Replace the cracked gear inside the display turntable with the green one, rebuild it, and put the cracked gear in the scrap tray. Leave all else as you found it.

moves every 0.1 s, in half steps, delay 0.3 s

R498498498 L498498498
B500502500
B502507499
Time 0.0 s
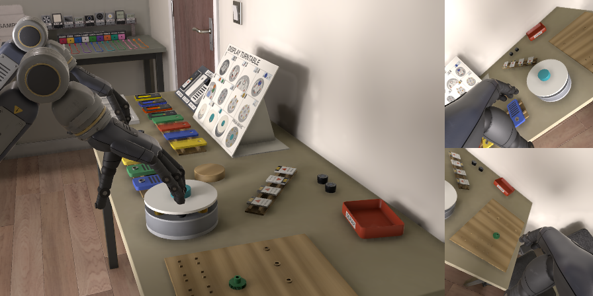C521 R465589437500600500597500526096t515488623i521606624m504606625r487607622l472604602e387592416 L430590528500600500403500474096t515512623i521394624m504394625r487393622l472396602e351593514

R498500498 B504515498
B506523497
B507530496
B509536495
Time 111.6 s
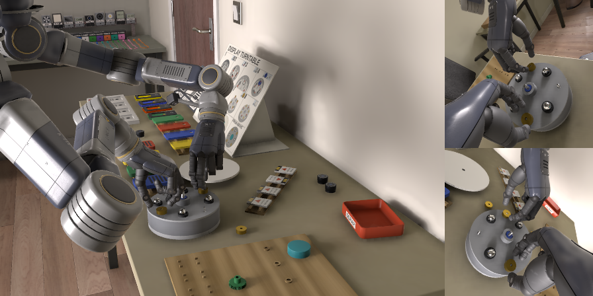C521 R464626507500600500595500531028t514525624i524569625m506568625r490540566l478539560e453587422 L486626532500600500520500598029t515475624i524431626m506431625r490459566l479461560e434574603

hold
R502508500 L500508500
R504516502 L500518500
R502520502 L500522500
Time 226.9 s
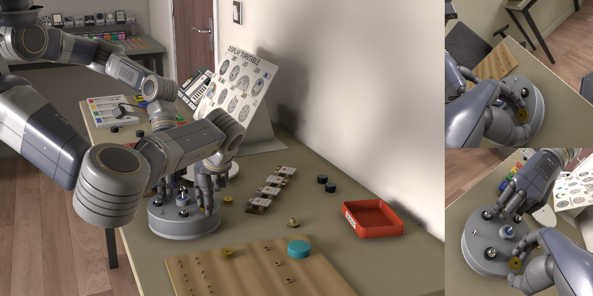C521 R488631508500600500464500593028t514525625i524568626m506568625r490541563l478539557e460574420 L463631531500600501464499593027t515474625i524432626m506432626r490459561l478460555e413571619

R498500500500410500500e535472593 L500498500500410498500r500500502l501500502
R498498500500408498500l500500501 L500498500500406500500r500500502
R498498500500408498500 L500498500502406500500r500500502
R498500498500412500500e513474593 L498500500502410500500r500500502l500501501
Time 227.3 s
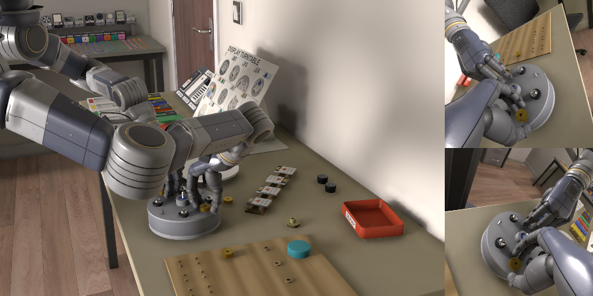C521 R488631509499600500415499553028t514525625i523568626m506568625r490541566l479539559e468570438 L463631530500600499416500554027t515474625i524432626m506432626r490459563l478460558e404588614

R498500498500418500500 L496502498502416500500
R498498498500444500500 L496502500502442502500r500501501
L496502500504476502500
R498500498500496498500
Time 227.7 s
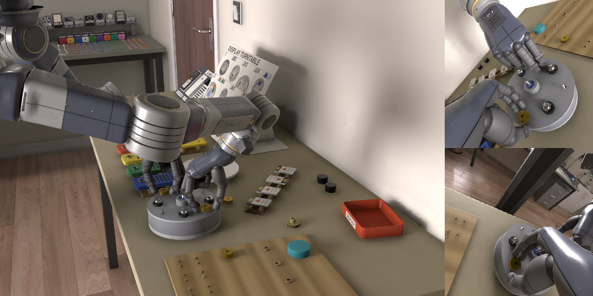C521 R488631509500600500401500489028t514525625i523568626m506568625r490541566l479539560e471565456 L463630530501600499401500489027t515474625i524432626m506432626r490459566l478461559e404605595

hold
hold
hold
hold
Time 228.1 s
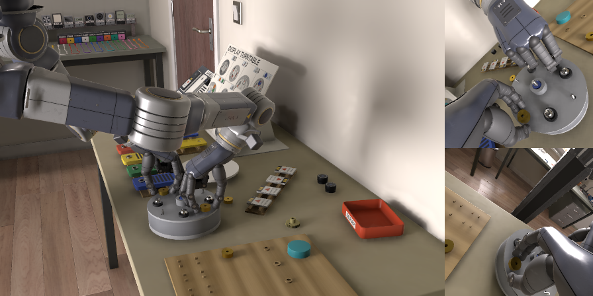C521 R488631509500600500402500479028t514525625i523568626m506568625r490541566l479539560e471564458 L463631531500600500402500479027t515474625i524432626m506432626r490460566l478461560e405607591

L498500498
hold
L500500496
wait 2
Rt501503500i500497500m500499500 Lt500497500i500503500m500503500
R498498500500502500500t501506500i500494500m500495500 L496498500500502500500t500494500i500506500m500506500
hold
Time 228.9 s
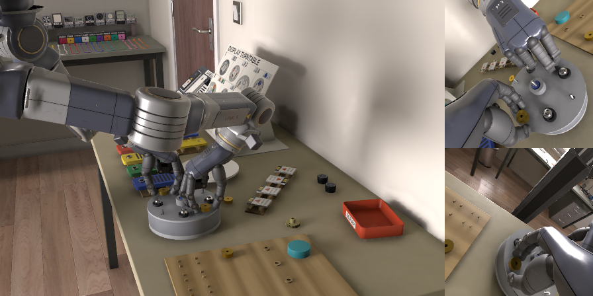C521 R488631509500600500402500479028t514525625i523568626m506568625r490541566l479539560e471564458 L463631530500600500402500479027t515474625i524432626m506432626r490460566l478461560e406607591

R498498498500504500500t500504500i500498499m500495500 L498500500500504500500t500493498i500504499m500503498
R500498498500510500500t500504498i500495498m500500499 L500500500500510500500t500491497i499504498m500503498r500500497l501500497
R500500498500522500500t501508498i499493498m500499499r500500497l500500497 L500498500500522500500t500493498m500502499
R500500498500554500500t501506498i499494499l501500497e499510458 L500498500500554500500t500491498i499505499m500503500r500500497e489460563
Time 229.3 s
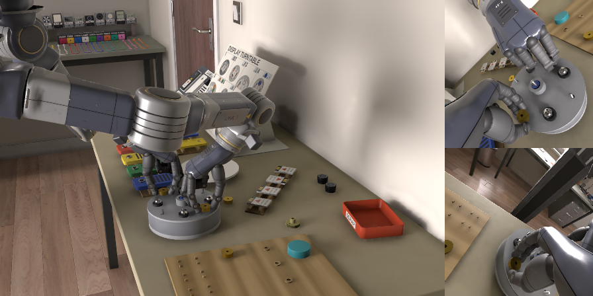C521 R488631509500600500402500481019t515530625i524565626m506563625r490541566l479539560e471564458 L463631530500600500402500481018t516470625i524436626m506438625r490460566l478461560e405607592

R500498498500584500500 L500498500500586500500t501485496i499508498m500506498r500500497l501500497
R498498498500600500500t502506498i499494498r500500497l501501497e486526403 L500500500500600500500t502481494i499510498m500507497r500500497
R498498498500602500500t502507498i499493498m500498499 L498500498498602500500t502483495i499509498
R500498498502594500500t502509498i499492498r500500497 L498500498498596500500t501486496i499507498m500504498r500500497l500499498
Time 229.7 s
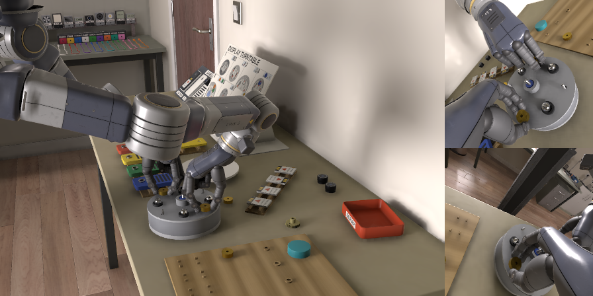C521 R488631509500600500402500519017t515532624i524564626m506563624r490541563l479539557e471567448 L463631530499600501402499520016t515469624i524436625m506439625r490460562l479461556e404599604

R500498498502586500500t502506499i499495499m500500499r500500497l500500498e467522416 L498500500498586500500t501489497i499506498m500503499l500499498
R498498498500582500500t502508498i499493498m500499500l500500498 L500500500498582500500t501492498i499505499r500499497
R498498498500580500500t502509497r500501497l500500498 L500500498500580500500t501494498i499504499m500502499l500499498
R498498498500580500500l500501498e465506439 L500498498500580500500t501495499r500498499l500499499
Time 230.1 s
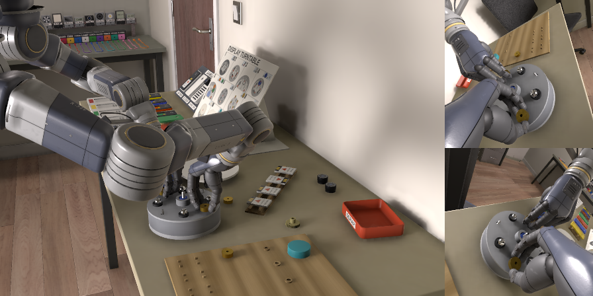C521 R489631509500600500439500579016t515532624i524564626m506562624r490541560l479540554e464573427 L463631530500600501439499579015t515468624i524436626m506439625r490460559l479460553e409577619

R498498498500582500500t502508498 L500498498498582500500t501495499i499504499r499498500l500499500
R496500500500584500500t502509498i498492498m500498499r499501499e465520461 L500498498498586500500i499505499l500500501
R496500500500586500500t503510497i498491497m500497498r499501499l500501499e454556482 L498498498500586500500t501494498
R496498500500586500500t503513496 L498498498500586500500
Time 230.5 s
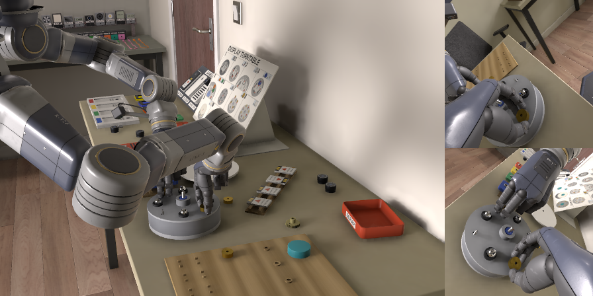C521 R488631508500600499495501600016t515532624i524564626m506562624r491541557l479541552e457574414 L463631530500600501495499600017t516469624i524436626m506438625r490459557l479459552e419569617

R498498500500586500500t503512496m500498499r500501499e469552511 L498500498500586500500t500495499i500504499m500502500r500500501
R498498500500584500500t504514496i498490497m500496499 L498500498500582500500t500496499l501500501
R498498500500574500500t504515495 L498498498500572500500t500494499
R498498500500544498500t504516495i498489497 L498498500500542500500t500494499r500500501
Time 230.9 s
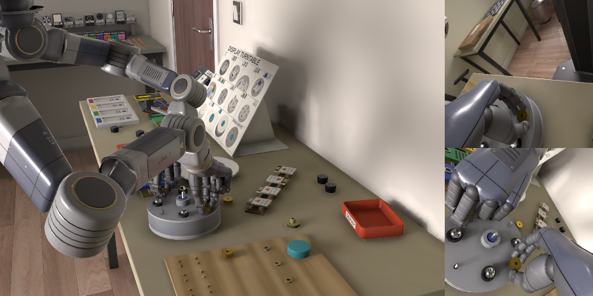C521 R488631508500600500556500583015t514532624i524563625m506561623r490542556l478542551e448585412 L464631530500600500556500583017t516469624i524436626m506439625r490458558l478459553e432569607

Ri499490497 L498498500500514500500t500495499i499503499m500501499
R498498502498502500500t504515496 Ll500500501
Rt503514496i499491497m500497499 Lt500496499r500500501
Rt503513496m500498499 Lt500497499r500501501l500501501
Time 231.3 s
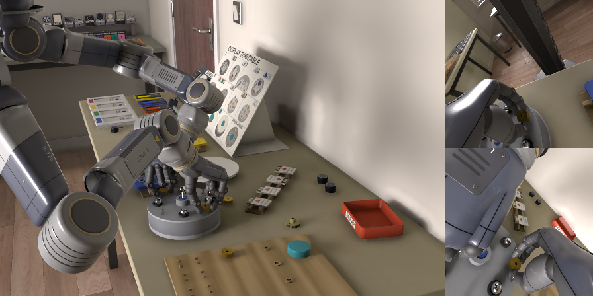C521 R488631508500600501581499559015t515532624i524563626m506561624r490543556l478542551e445593417 L463631529500600500581501559017t516469625i524436626m506439625r490458559l479459554e439568599

Rt504511497i498493498m500499500 Lr500501502l501501501
Rt504510497 Lt500496499
L496498502t500495499
Rt503509498i499494499m500500499 Lr500500499
R498498500 Lt501494499
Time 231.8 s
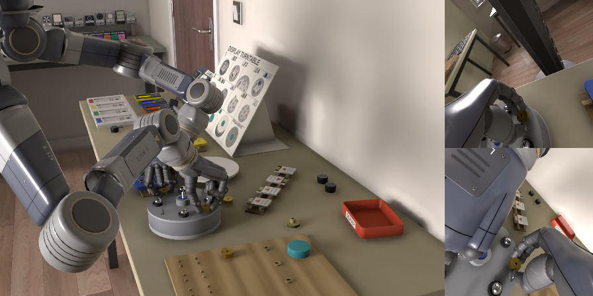C521 R488631508500600501581499558016t515531624i524563626m506561624r490543556l478542551e445593417 L463631529500600500581500559017t516470625i524436626m506439625r490459561l479460555e439568599

Rt503509498 Ll500499499
Rt503508498i499494498 Lt501495499
Rt502505499i499496499m500501501r500500501l500500501
R498498500500494500500t501502499i500498499r500500501 L498498502500496500500t500498500i500502500m500501500
R498498500500488500500t499500500i500501500m500500499r500500499l500500499 L496498502500488500500t500501500i500499500m500499500l500501501e495498508
R498500500498472500500t500499500i500502500m500501499r500500499l500500499 L496498502500470498500t500502500i500498500m500498500
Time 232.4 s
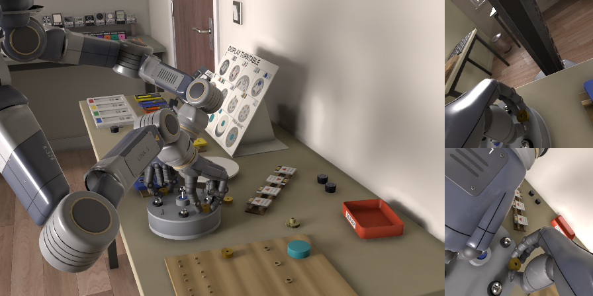C521 R488631508500600501581500559016t515531624i524563626m506561624r490543556l478542551e445593417 L463631530500600500581500559017t515469625i524436626m506438625r490459560l479460554e439568600

R498500500498450500500t500498500i500503500m500503500 L498500502500450498500t501503500i500497500m500497500
R498500500500434500500t500496500i500504500m500505501e524448472 L498500502500434500500t501504500i500496500m500496500e451510544
R498500500500422500500 L498498502500424500500m500496500
R500498500500418500500i500504500r500500502l501500501 L498498500500418500500t500503500r500500501l501500501e438504549
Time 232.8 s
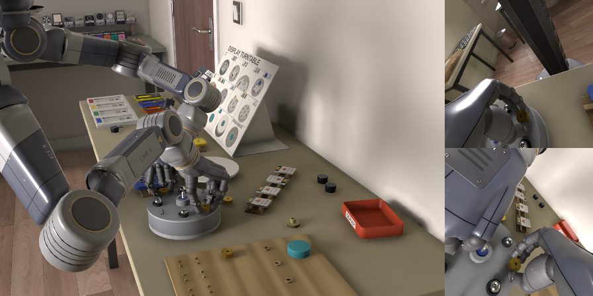C521 R488631508500600500570500571019t515529624i524565626m506562623r490542556l478542550e447588414 L463631530500600500570500571020t515471625i524435626m506437625r490459560l478460555e434569605

R500498500502416500500m500500501r500499504l501499503 L498500500500416500500r500500502l501500502
R500498500502416500500i500501499 L498498500500416500500r500501504
R498498502502416500500i500499499m500500501r500500504l500499502 L496498500500416500500t500500499i500501499l500500502
R496498502500416500500m500501500r500500504l501497503 L496498500500418500500r500500502l500500502e451514520
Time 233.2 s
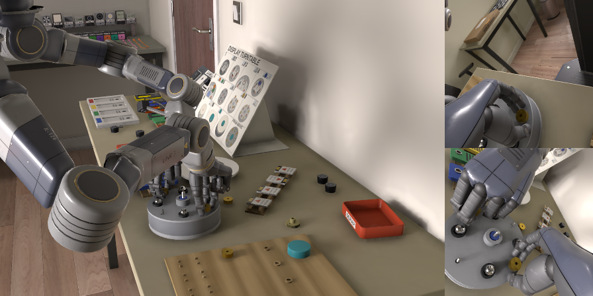C521 R488631508500600499520501598027t515526624i524569626m506567624r490542557l478542551e454578413 L463631530500600501519500598028t516475625i524431626m506433625r490459561l479461556e422570615

R496498502500420500500i500499500l501497503 L496500500500422500500r500500502e452540506
R498498502500422500500m500501500l501498503 L498500500500422498500
R498500500500418500500r500500502 L498500500500418498500l500500501
R496500500500412500500l500500502 L500498500500412500500
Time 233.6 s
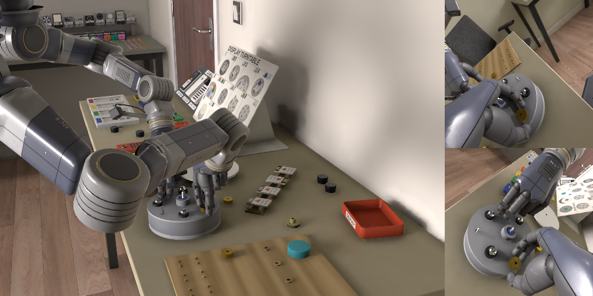C521 R488631508500600500458500591027t515525624i524569625m506567625r490542562l479539555e461576424 L463631530499600500458499591028t516475624i524432625m506432625r490460565l479461558e411574619

R498498500500408500500r500500502e532466594 L500498500500408500500
R498500498500408500500r500499501 L500498500502406500500
R498500498500412500500r500499501l500501501 L498498500502408500500
R498500498500416500500e508472582 L498500500502414500500
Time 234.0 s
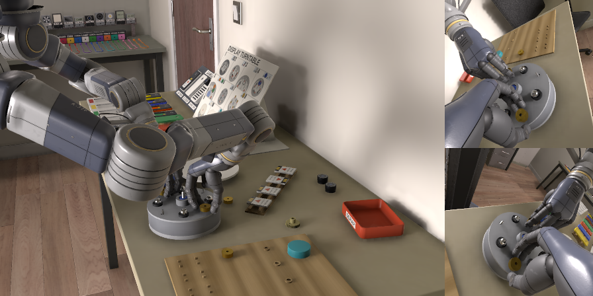C521 R488631509500600500412500548028t515525624i524568625m506568625r490542564l479538557e469571442 L463631530499600499413500549028t516475624i524432625m506432625r490460566l478461559e403592611

R498498500500438500500r500499501l500501501 L496502500504436500500
R498498500500470498500 L496502500504470502500
hold
L498502500
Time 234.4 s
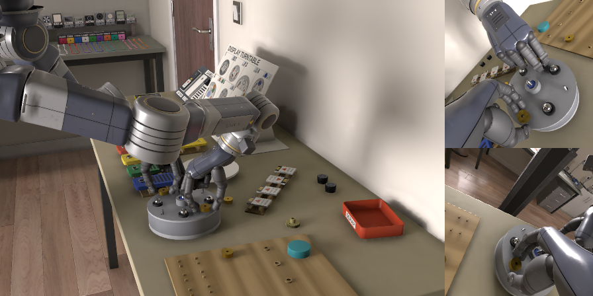C521 R488631509499600500401499486027t515525624i524568625m506568625r490541565l479539559e471565458 L463630530500600499401500486028t516475624i524432625m506432625r490460566l478461559e405607593

R498498498
L498500498
hold
Rt500505500i500495500m500495500 Lt499496500i500503500m500504500
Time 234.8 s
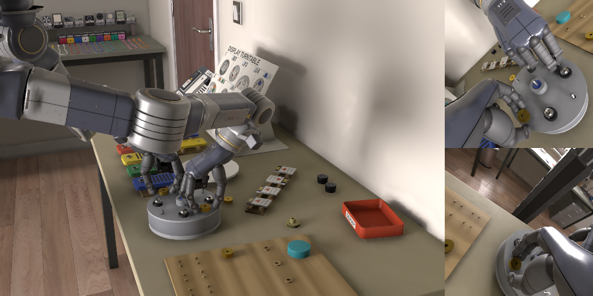C521 R488631509500600500402500479027t515525624i524568625m506568625r490540566l479539559e471565458 L462631531500600500402500479028t516475624i524432625m506432625r490460566l478461559e405607592

R496500498500502500500 L498498498500502498500
Rt500505500i500495500m500495500 Li500503500m500504500
R496498498500502500500t500503499m500499499 L498498500500502500500t500497500i500503500m500503500
R498498498500506500500t501511497i499495499m500496498r500501498l500500499 L498500500500506500500t500501500i500499500m499500500
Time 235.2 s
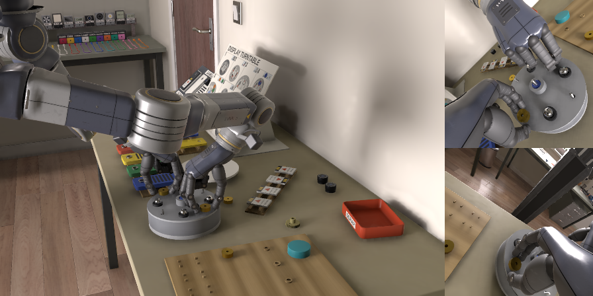C521 R488631509500600500402500479021t515529624i524565625m506564625r490540566l479539559e471565458 L462631530500600500402500480023t515472624i524434625m506435625r490460566l478461559e405607592

R498498500500514500500t502519493i498492497m499492496r500500497l501500497 L498500500500512500500t501495499i499502500m500502499r500500499l501500499
R498498498500536500500t502520493i498491496m499491496 L498500498500536500500t501487496i499505498m500506497r500500497l501500498
R498498498500572500500t502519494i499491497m499491497r500500497 L500500498500572500500t502478493i498511497m500510496l501500497e490444581
R498498498500596500500t502519494i499490497r500500497l501500498e489526413 L500498500500596500500r500500497
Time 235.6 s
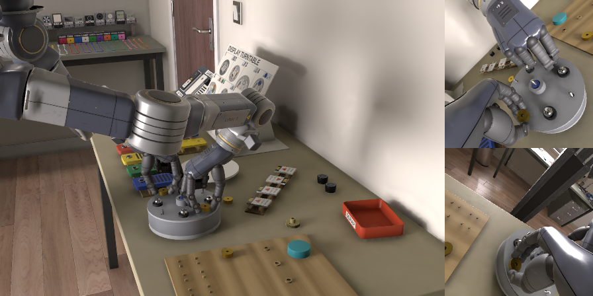C521 R488631509500600500401500485016t515531624i524563625m506563625r490540564l479539558e471566457 L463631531500600500401500484020t515471624i524435625m506437625r490460566l479461559e405606594

R498498498502602500500t502520493m500491497l500500498 L498498498500602500500r500500497l500500498
R498498498502598500500m500492497r500500497l500500498e470532404 L498500498498598500500i499510497r500500497l500500498
R498498498500590500500t502517494i498492497m500493497l500500498 L498500498498592502500m499509497r500500497l500500498
R498498498500584500500t501515495i498493498m500494498r499500497l500501498e464524425 L498498498498584502500r500500497l501499498e547408530
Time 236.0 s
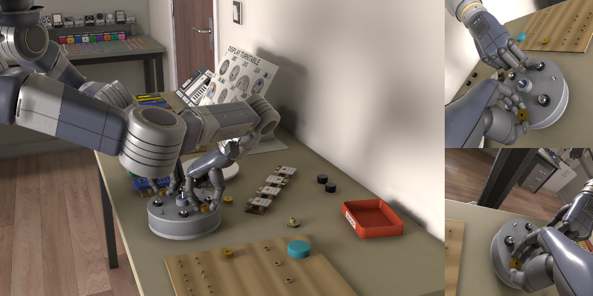C521 R488631508500600500412500547015t515532624i524562625m505561624r491540561l479539555e468571439 L463631531500600501412500547014t515467623i523436625m506439624r490460562l479461556e404590612

R498498498500580500500t501514496m500495498r499501497l500501498 L498498498498580500500
R498498498500580500500t501513496 L498498498500580500500t502484494m500508496r500499498l500499498
R498498498500582500500t501512497i499493498l500501499e464510445 L498498498500582500500t502485495i499509497m500507497r500499498l500500498
R496500498500586500500t501511497m501495498r500501499l500501499e462514455 L496498496498586500500t502486495l500500498
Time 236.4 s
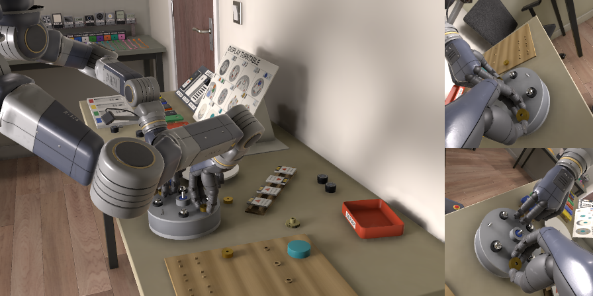C521 R488631508500600500458500591015t515532624i524563625m506562625r490540558l479540553e460577422 L463631530500600500458500591014t515467623i524436625m505439625r490460559l479460554e413570620

R496500498500588500500i499494498e450550476 L496498496498590500500i499509498r499499499l500499499
R496500498500588500500t501510497m500495498r500502499l500501499e448570496 L496498498500592502500t502486496l500499499
R496500498500590500500m500495498 L496498498500590500500r499499499
R498498498500588500500t502509497 L494498498500586500500t502486496i499508498m501506498r500498499
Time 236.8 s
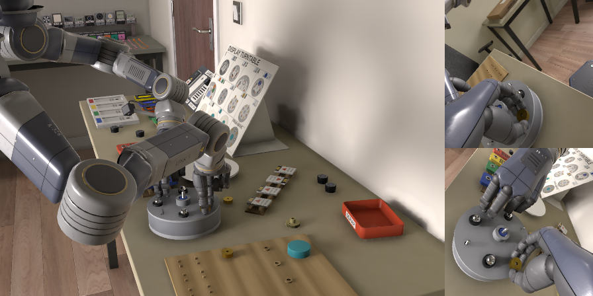C521 R488631508500600500521500598015t514532624i524563625m506562625r490541557l478541551e451583413 L464631530500600500520500598015t515467623i524436625m505439624r490459557l479459552e424569614

R498498498498580500500t502510497 L494498498500580500500t502487496i499507498
R498498500498554500500 L496498500502552500500t502488496i499505498m500504498e541486459
R498498500500522498500t502512497i498493498m500494498 L496498500502520500500t502490497
Rt502513496 Li499504499m500503499
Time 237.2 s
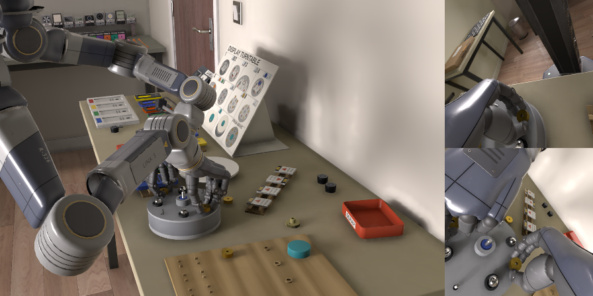C521 R488631508500600500575500566016t515532624i524563625m506562625r490543556l478542551e443595417 L463631530500600499575501566015t514468624i524437625m506439625r490457556l478459551e437568602

L496498500500500500500m500503499
Lt502487496i499505498m500504498
Rt501511497i499494498m500495498 Lt502489497i499505499
R500498498500494500500t500504499i500498499m500498499 L496500500500492500500t501496499i500502499m500502499
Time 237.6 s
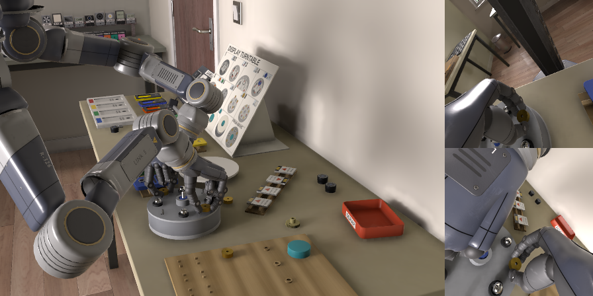C521 R488631508500600500581499559016t515532624i524563625m507562625r490543556l478542551e442597419 L463631530500600500581501558016t514469624i523437625m506439625r490457556l478459551e440567599

R500498498500484500500t500499500i500501500m500501500 L496500500500484500500t500501500i500499500m500499500
R500498500500466500500t500498500i500502500m500502500 L498498502502466498500t500502500i500498500m500498500
R498498500500448500500t500497500i500503500m500503500 L498500502502444498500t500503500i500496500m500496500e461508539
R498500500500430500500t500497500i500503500m500504500 L498500502500428500500t501503500i500496500m500496500
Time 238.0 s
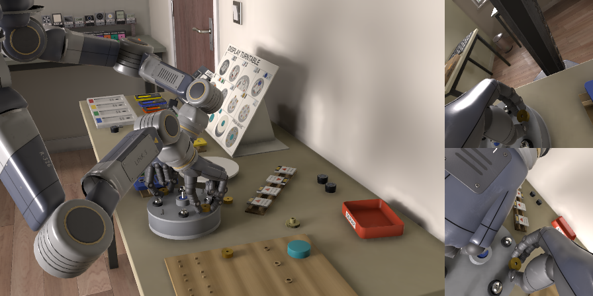C521 R488631508500600500578500563017t515530624i524564625m507563625r490543556l478542551e443596418 L463631529499600499578501562017t514470624i523437625m506439624r490457556l478459551e439567600

R498500500500418500500 L498500502500418500500i500498500e438510553
R500498500500412500500r500499502l500499501 L498500502500412498500m500497500r500501502l500501501
R500498502500412500500t500499500m500501500r500497503l501497503 L498498502500412498500t500501500r500503503l501503503e435500545
R498498502502414500500t500499500i500501500m500501500r500498506l501498505 L498498500498414500500i500499500r500502506l500502505
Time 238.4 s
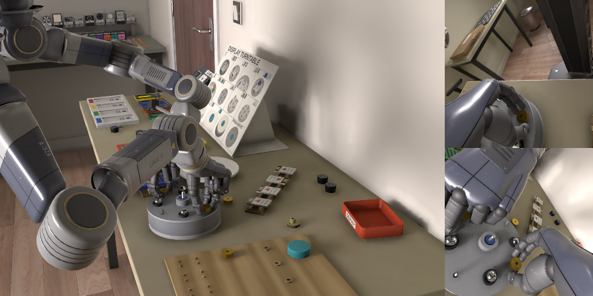C521 R488631508500600500538500592024t515527624i524567625m507567625r490543556l478542551e448586413 L463631530500600500538500592025t515473624i523433625m506435625r490457556l478459551e428569611

R496498500502416500500r500499504 L496498500498416500500r500501504
R496498500500418500500r500500503 L496498500500418500500m500499500r500500503l500500502e455522514
R498498502500420500500t500499500r500500502l500501503 L496498498500422500500m500499500r500500502l500499503
R498498502500420500500r500500502 L498500498500422500500m500499500r500500502e461566487
